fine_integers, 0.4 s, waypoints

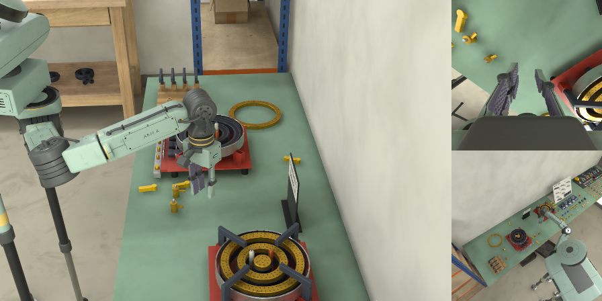R 741 -134 135, 1 0 -100, 90 -44 1, 32. Base. Camera 1027 -1223 1005, -17 81 -56, 98 19 -1
74136,-13440,13538,26638,16627,129,3199,0,0,0

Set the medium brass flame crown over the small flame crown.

72360,-25374,13546,29355,11174,28,3200,7,13,1
